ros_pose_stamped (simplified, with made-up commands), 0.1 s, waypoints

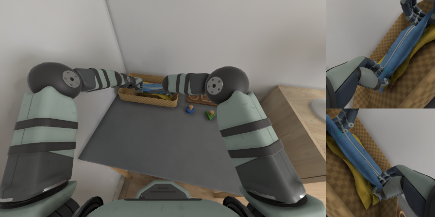R 666 -27 45, 16 -1 -99, 99 -5 16, 15, tips 13 25 104, 17 53 106, 3 53 105, -10 54 102. L 689 146 47, 15 -5 -99, -95 27 -16, 15, tips 13 -25 105, 18 -53 105, 3 -53 105, -10 -53 102. Base. Head 0 52. Camera 131 1 556, 62 0 -79, 0 -100 0
right_pose: {position: {x: 0.6656, y: -0.0267, z: 0.0454}, orientation: {x: 0.723, y: 0.686, z: 0.054, w: 0.060}}
right_gripper: {position: 0.0152}
right_thumb: {thumb_x: 0.0128, thumb_y: 0.0252, thumb_z: 0.1041}
right_index: {index_x: 0.0172, index_y: 0.0529, index_z: 0.1055}
right_middle: {middle_x: 0.0032, middle_y: 0.0531, middle_z: 0.1051}
right_ring: {ring_x: -0.0104, ring_y: 0.0535, ring_z: 0.1023}
left_pose: {position: {x: 0.6894, y: 0.1457, z: 0.0468}, orientation: {x: -0.601, y: 0.795, z: -0.064, w: 0.046}}
left_gripper: {position: 0.0151}
left_thumb: {thumb_x: 0.0129, thumb_y: -0.0252, thumb_z: 0.1047}
left_index: {index_x: 0.0176, index_y: -0.0532, index_z: 0.1054}
left_middle: {middle_x: 0.0033, middle_y: -0.0528, middle_z: 0.1055}
left_ring: {ring_x: -0.0104, ring_y: -0.0533, ring_z: 0.1023}
base: {forward: 0.0000, left: 0.0000, turn_left: 0.000}
head: {pan: 0.000, tilt: 0.900}

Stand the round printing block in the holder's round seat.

right_pose: {position: {x: 0.6434, y: -0.0230, z: 0.0659}, orientation: {x: 0.723, y: 0.686, z: 0.054, w: 0.060}}
right_gripper: {position: 0.0151}
right_thumb: {thumb_x: 0.0128, thumb_y: 0.0247, thumb_z: 0.1046}
right_index: {index_x: 0.0172, index_y: 0.0531, index_z: 0.1056}
right_middle: {middle_x: 0.0032, middle_y: 0.0542, middle_z: 0.1051}
right_ring: {ring_x: -0.0104, ring_y: 0.0536, ring_z: 0.1023}
left_pose: {position: {x: 0.6679, y: 0.1493, z: 0.0671}, orientation: {x: -0.601, y: 0.795, z: -0.069, w: 0.047}}
left_gripper: {position: 0.0150}
left_thumb: {thumb_x: 0.0129, thumb_y: -0.0243, thumb_z: 0.1051}
left_middle: {middle_x: 0.0034, middle_y: -0.0529, middle_z: 0.1055}
left_ring: {ring_x: -0.0104, ring_y: -0.0538, ring_z: 0.1023}
base: {forward: -0.0007, left: -0.0001, turn_left: 0.000}
head: {pan: 0.012, tilt: 0.899}
